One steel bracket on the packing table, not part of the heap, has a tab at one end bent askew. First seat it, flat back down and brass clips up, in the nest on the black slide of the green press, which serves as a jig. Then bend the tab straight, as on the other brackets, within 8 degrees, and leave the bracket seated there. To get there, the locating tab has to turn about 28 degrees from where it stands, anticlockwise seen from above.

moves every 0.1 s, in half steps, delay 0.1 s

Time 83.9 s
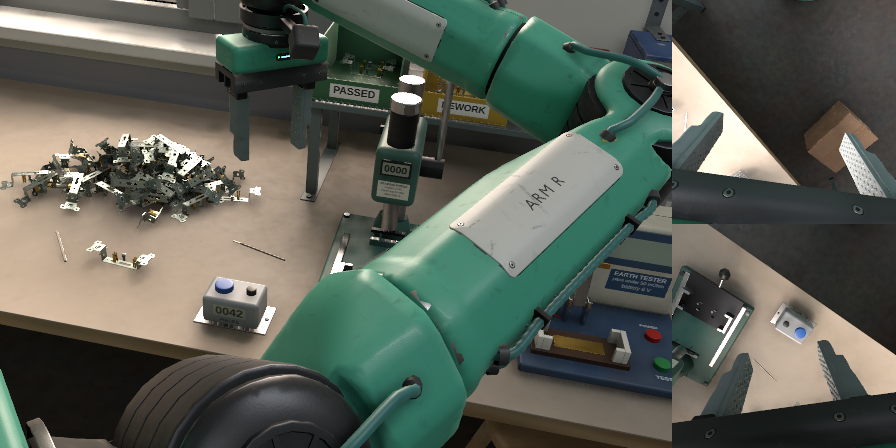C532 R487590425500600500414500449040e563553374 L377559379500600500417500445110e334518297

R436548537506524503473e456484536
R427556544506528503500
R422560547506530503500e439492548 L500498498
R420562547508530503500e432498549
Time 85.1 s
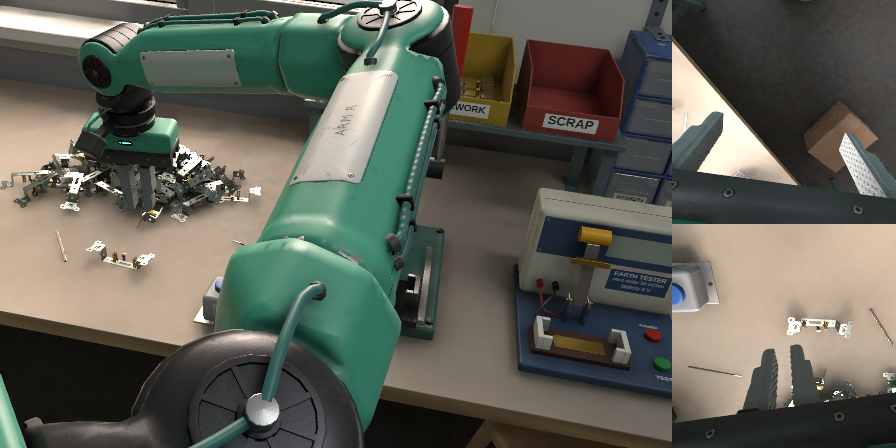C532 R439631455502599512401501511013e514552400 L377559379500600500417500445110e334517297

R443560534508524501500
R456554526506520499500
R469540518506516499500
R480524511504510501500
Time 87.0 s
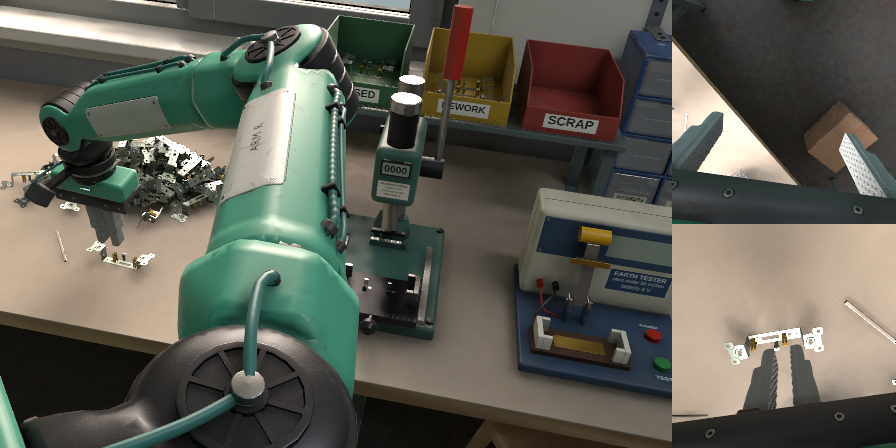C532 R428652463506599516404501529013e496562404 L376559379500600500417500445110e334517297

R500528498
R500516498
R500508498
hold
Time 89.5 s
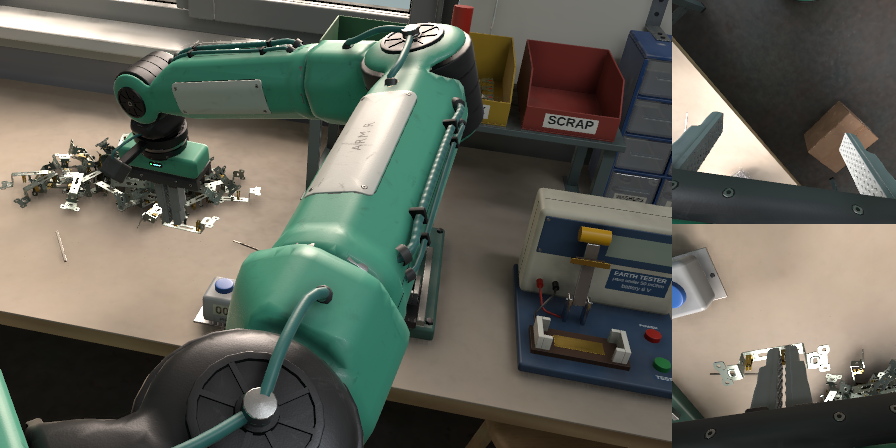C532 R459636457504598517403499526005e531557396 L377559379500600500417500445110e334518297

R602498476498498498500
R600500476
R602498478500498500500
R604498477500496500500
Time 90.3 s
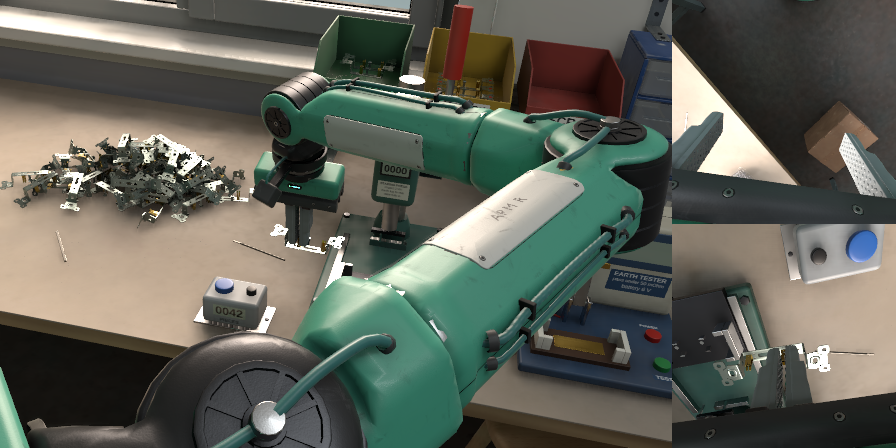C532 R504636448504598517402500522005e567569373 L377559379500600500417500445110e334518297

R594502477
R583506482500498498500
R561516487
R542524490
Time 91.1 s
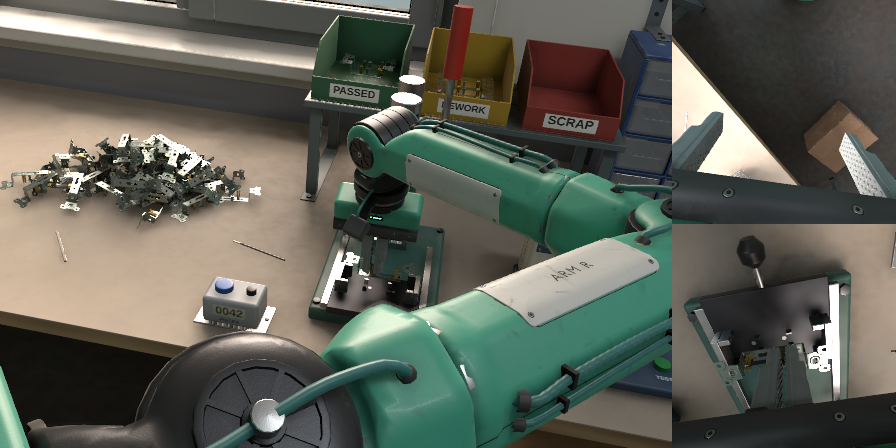C532 R525643444504598517402500520005e577576360 L377559379500600500417500445110e334518297

hold
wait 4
R496496497
hold
hold
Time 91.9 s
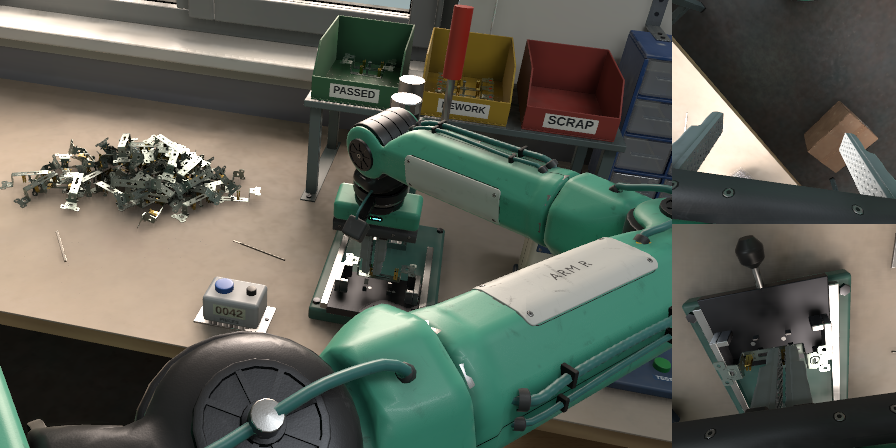C532 R524643444504598517402500520005e577576360 L377559379500600500417500445110e334518297

hold
R502506498
R502514498500498500500
R502516498
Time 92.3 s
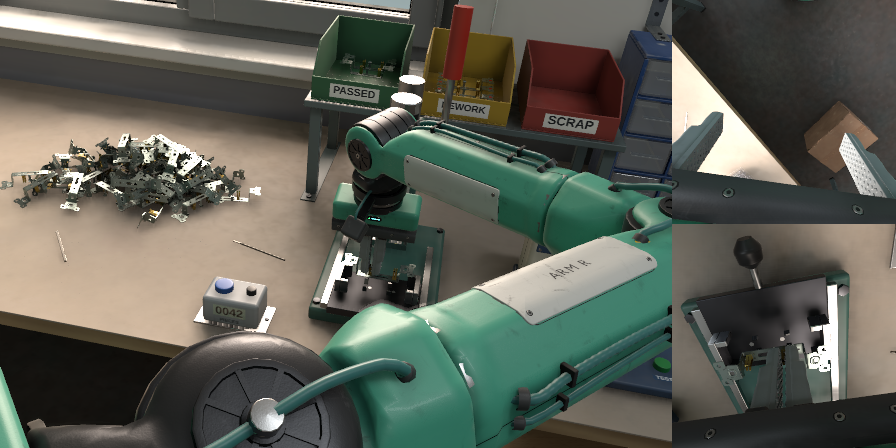C532 R525644444504598517402500520005e577576360 L377559379500600500417500445110e334518297

R500516498
R500514498
R500510498
R501506496
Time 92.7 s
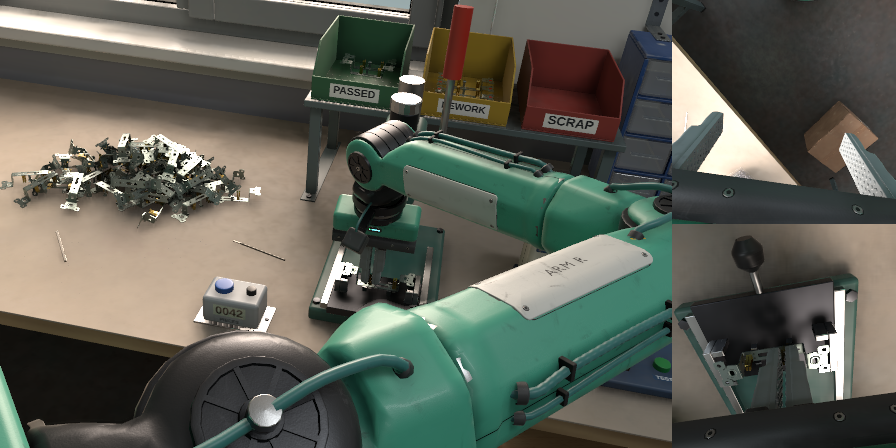C532 R525648444504598517402500519005e576576360 L377559379500600500417500445110e334518297

R501504496
hold
hold
R499498496500500500510
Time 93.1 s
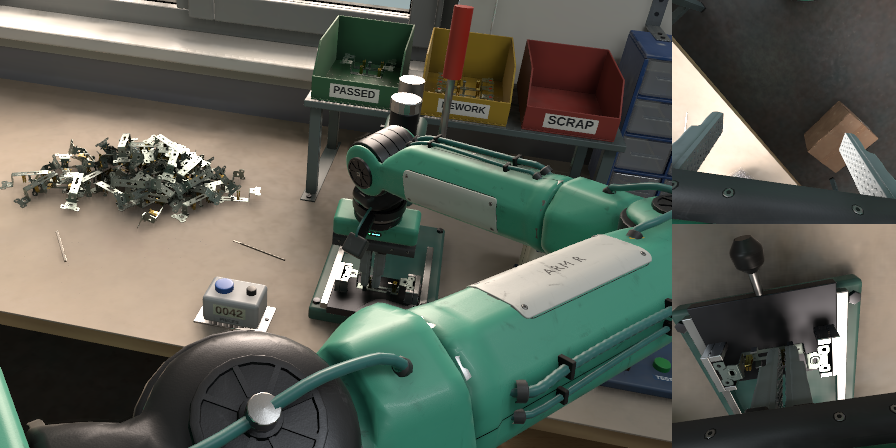C532 R525649444504598517402500519005e576576360 L377559379500600500417500445110e334518297

R499498496500500500509
hold
hold
hold
R500490498
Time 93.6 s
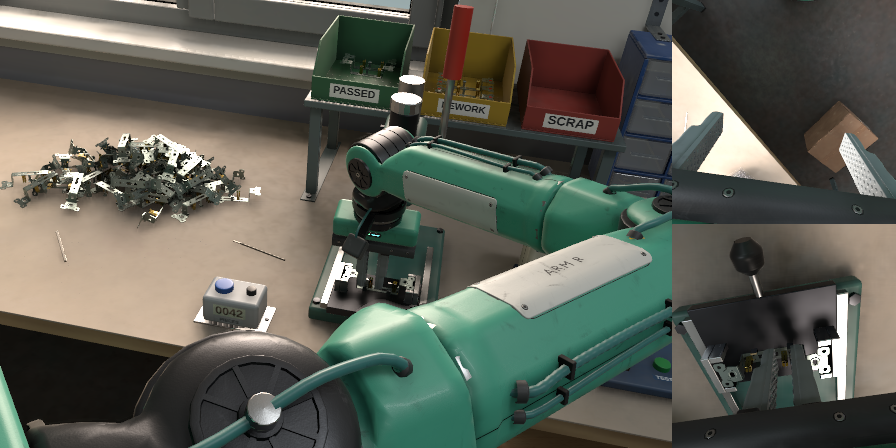C532 R525649444504598517402500519014e576576360 L377559379500600500417500445110e334518297

R500484498
R503474496
R511466495498498500539
R529474492492492499500
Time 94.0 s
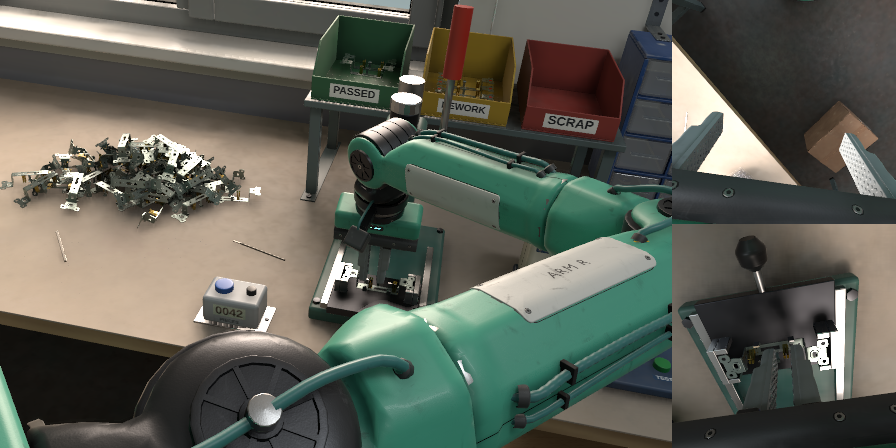C532 R526644444504599517402500519024e577576359 L377559379500600500417500445110e334518297

R546488488488486496540
R555496486484484496540
R557498484485484494540
R555496484485482494525
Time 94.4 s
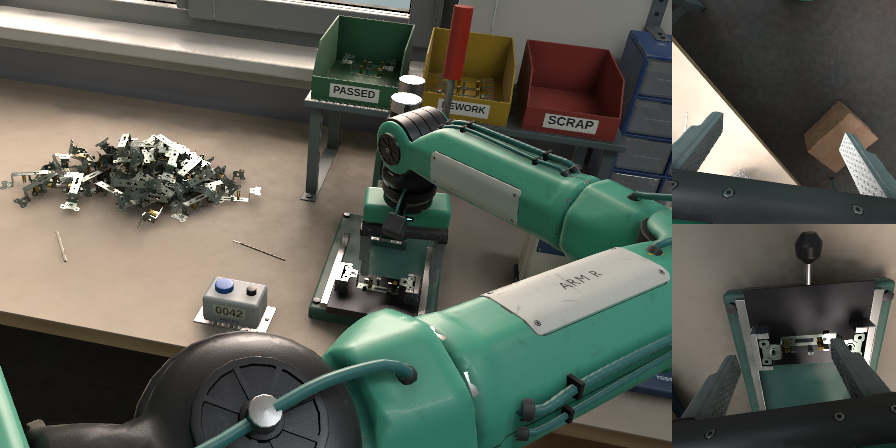C532 R537643441505600507400505507104e579578356 L377559379500600500417500445110e334518297

R551498485487484494500
R540508492491490495500
R525518496
R512516498
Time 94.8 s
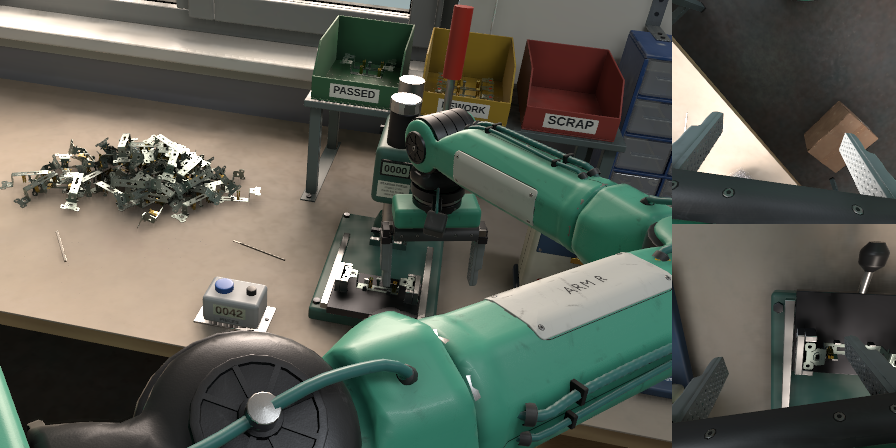C532 R546645440508600500400508498110e579578355 L377559379500600500417500445110e334518297

R507510497
hold
R500500498
hold
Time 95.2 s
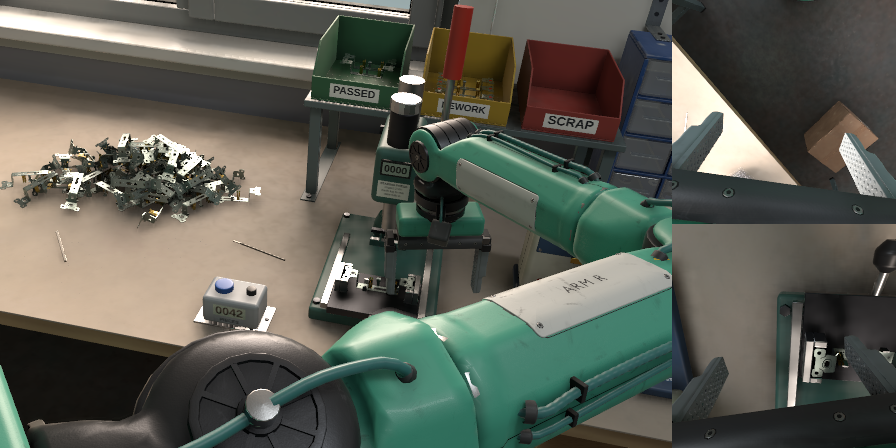C532 R547647440508600500400508499110e579578355 L377559379500600500417500445110e334518297

hold
R502496498
R506496499
R508498497
R509498495
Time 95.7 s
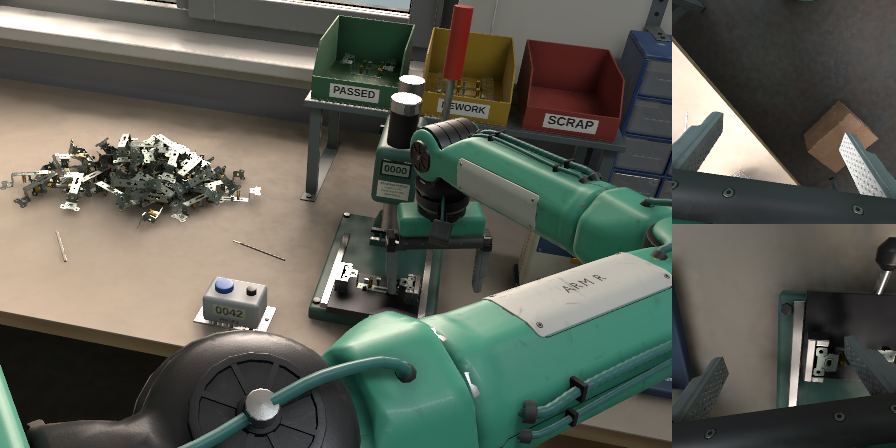C532 R548647440508600500400508499110e580578355 L377559379500600500417500445110e334518297

R511498495
R513500496
R517502494e501508494
R521504493
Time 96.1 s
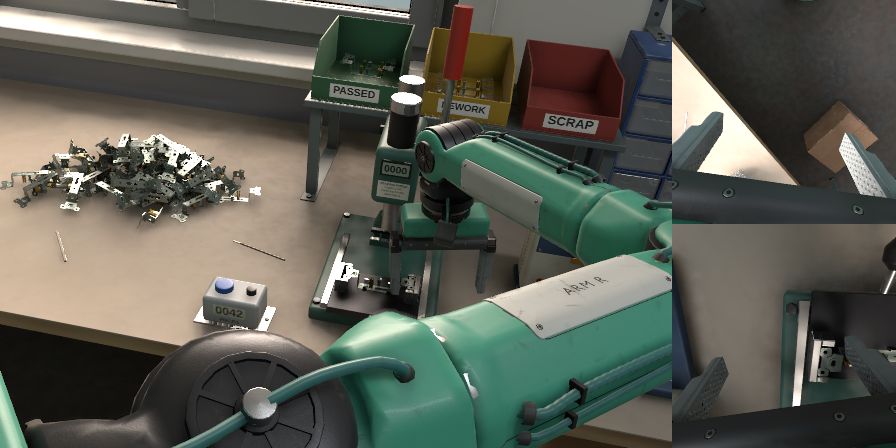C532 R548647440507600500400507498110e580579354 L376559379500600500417500444110e334518297

R527504492 L505498497
R532506490
R536506489
R538506489
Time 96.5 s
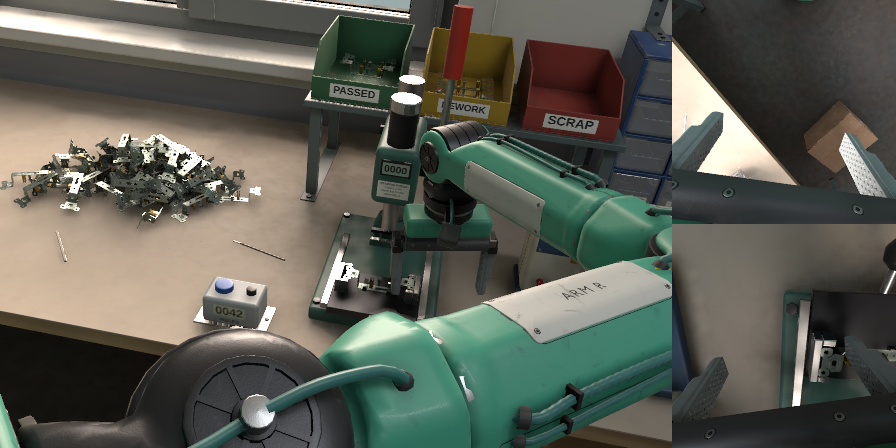C532 R549647440505600501400505498110e581580353 L376560379500600500417500445110e334517297

hold
R536506489
hold
hold
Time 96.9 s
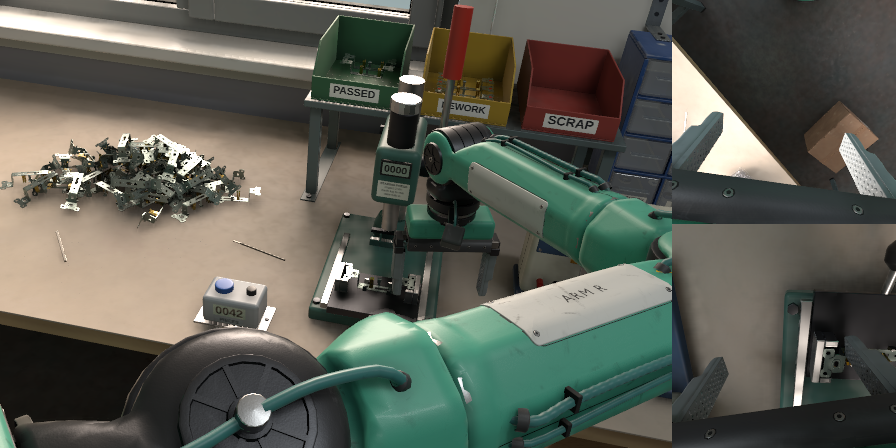C532 R549648440504600502400504498110e581580352 L376559379500600500417500445110e334517297

hold
hold
hold
R525504492
R515504494
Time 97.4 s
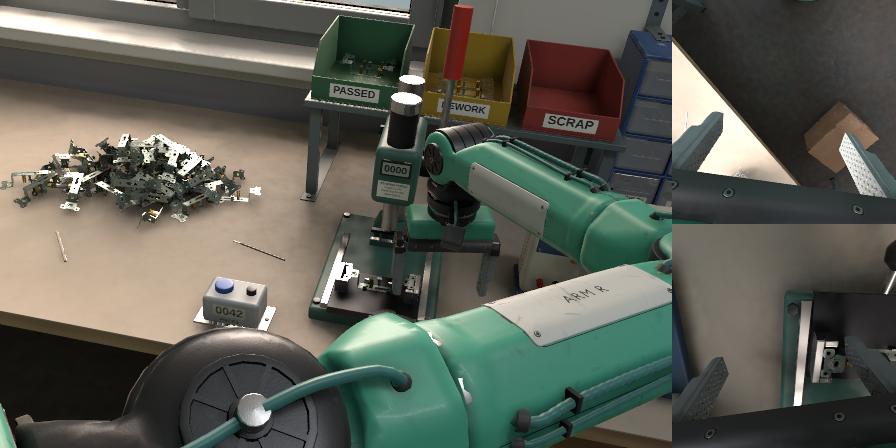C532 R549648440504600502400504498110e581580352 L376559379500600500417500445110e334517297

R505502495
R494498497
R484488496 L498500498
R470476498 L494500497
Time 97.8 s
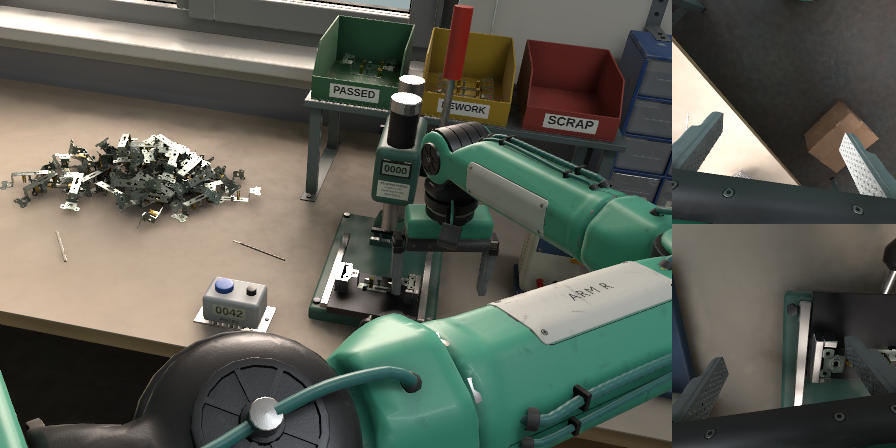C532 R549647439506600501400506500110e580579354 L377559379500600500417500445110e334518298

R459466502 L493498495
R461464504
R465468505
R473476504
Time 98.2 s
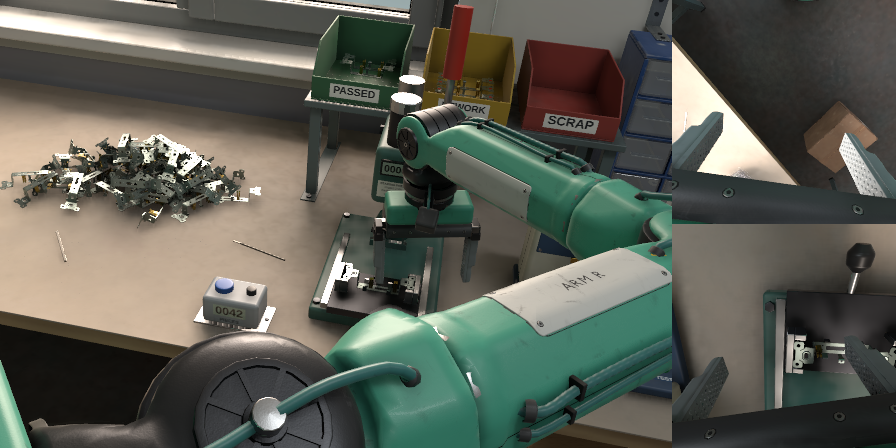C532 R540641441508600500400508498110e578577358 L376559379500600500417500444110e334518297

R484484502
R492488499
R494492497
R496494497
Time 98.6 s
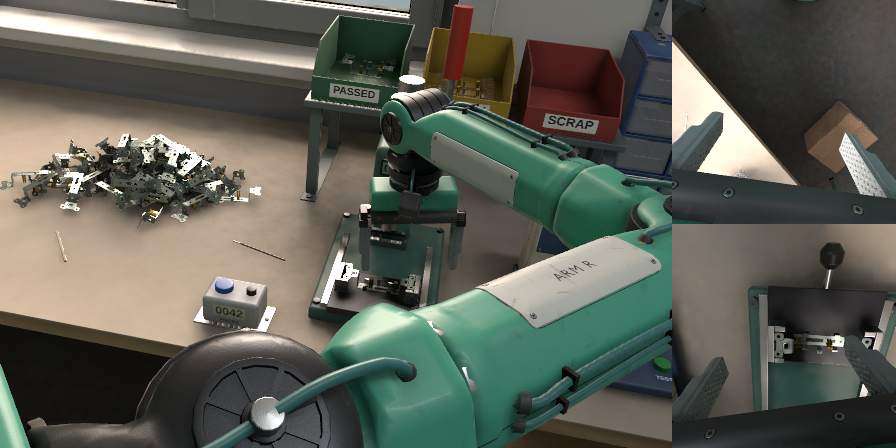C532 R537638441508600500400508499110e577576360 L377559379500600500417500445110e334518297

hold
hold
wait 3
R503498496
hold
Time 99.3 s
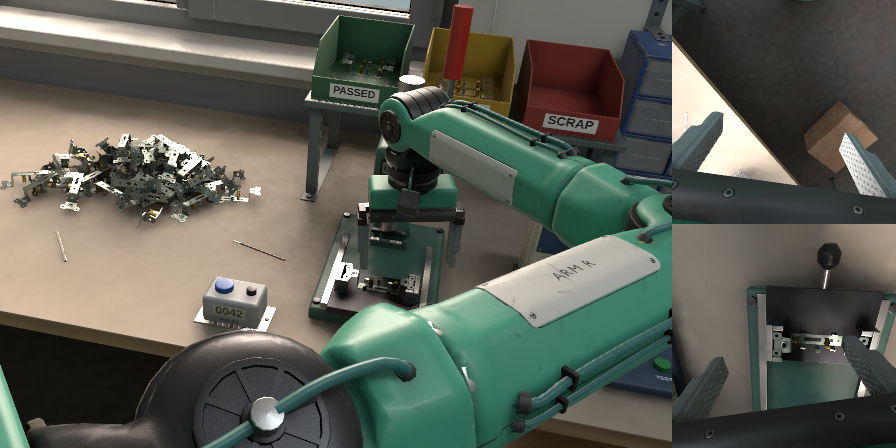C532 R537638441508600500400508499110e577576360 L377559379500600500417500445110e334518297

hold
hold
R495488495
R491478493
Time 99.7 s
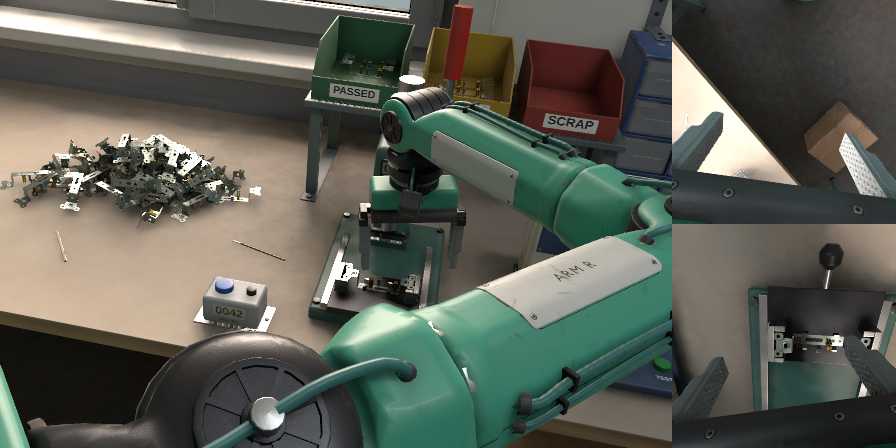C532 R537638441508600500400508499110e577576359 L377559379500600500417500445110e334518297

R486464484
R482452473 L499498496
R477446462
R477448452
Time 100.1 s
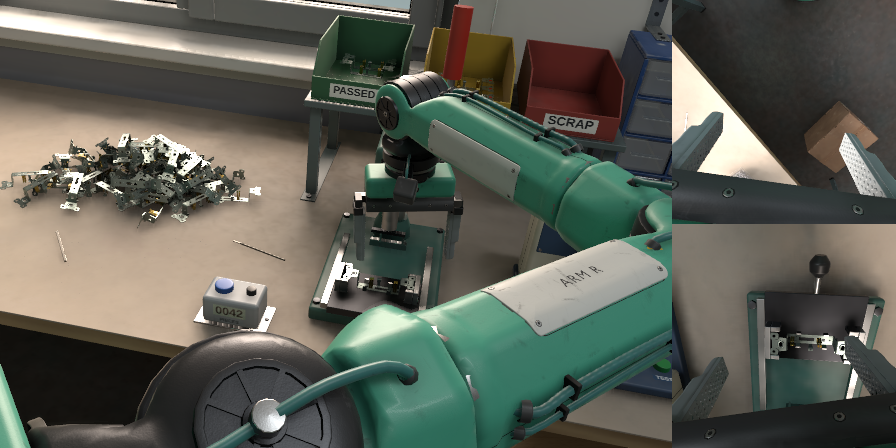C532 R533630437508600500400508499110e578577357 L377559379500600500417500445110e334518297

R482458455
R485468463
R490478472
R493486481e501510496
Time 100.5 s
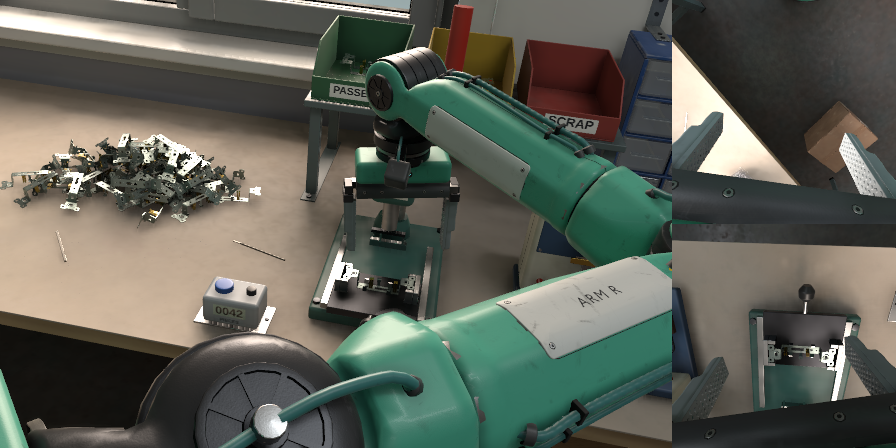C532 R530622429508600501400508499110e580578354 L377559379500600500417500445110e334518297

R495492489
hold
hold
hold
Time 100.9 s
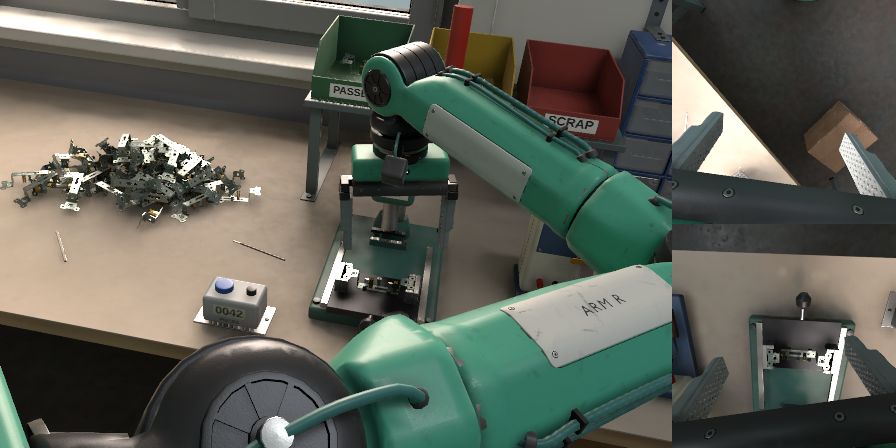C532 R529621428508600500400508499110e580579354 L377559379500600500417500445110e334518297

hold
hold
hold
hold
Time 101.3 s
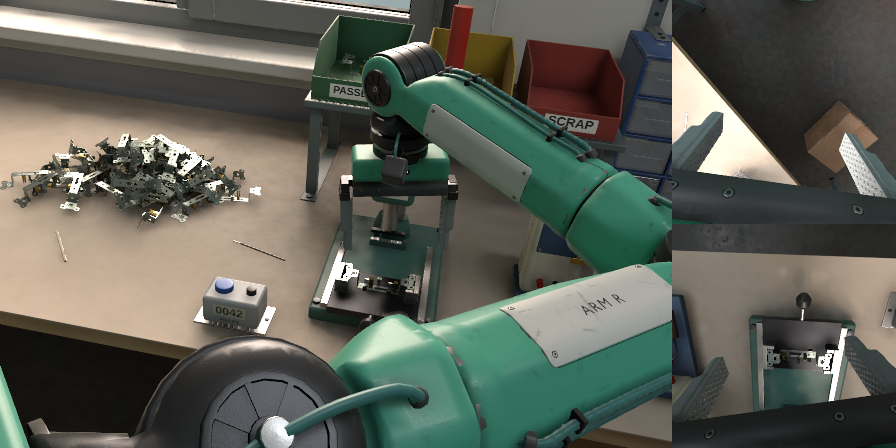C532 R529621428508600500400508499110e580579354 L377559379500600500417500445110e334518297

hold
hold
hold
hold
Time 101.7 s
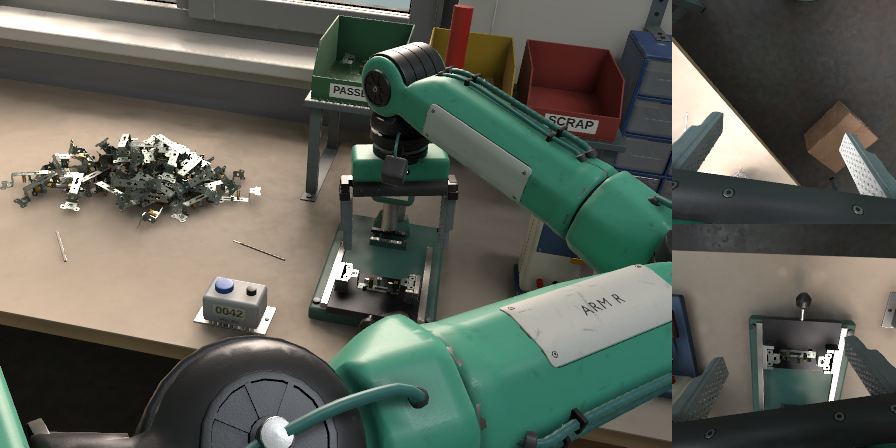C532 R529621428508600500400508499110e580579354 L377559379500600500417500445110e334518297

done
